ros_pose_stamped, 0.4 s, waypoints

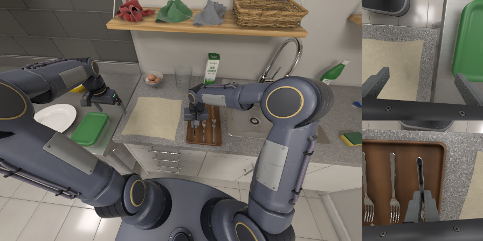R 447 25 52, 0 0 -100, -21 98 0, 5. L 379 420 156, 0 0 -100, -7 100 0, 110. Base. Head 11 54. Camera 45 16 636, 58 12 -81, 20 -98 0
right_pose: {position: {x: 0.4468, y: 0.0249, z: 0.0516}, orientation: {x: -0.106, y: 0.994, z: -0.001, w: 0.000}}
right_gripper: {position: 0.0054}
left_pose: {position: {x: 0.3791, y: 0.4196, z: 0.1562}, orientation: {x: -0.033, y: 0.999, z: -0.001, w: 0.000}}
left_gripper: {position: 0.1100}
base: {forward: 0.0000, left: 0.0000, turn_left: 0.000}
head: {pan: 0.199, tilt: 0.937}

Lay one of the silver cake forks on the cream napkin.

right_pose: {position: {x: 0.4697, y: 0.0397, z: 0.0733}, orientation: {x: -0.258, y: 0.966, z: -0.002, w: 0.002}}
right_gripper: {position: 0.0001}
left_pose: {position: {x: 0.3798, y: 0.4172, z: 0.1563}, orientation: {x: -0.033, y: 0.999, z: -0.001, w: 0.000}}
base: {forward: 0.0000, left: 0.0010, turn_left: 0.000}
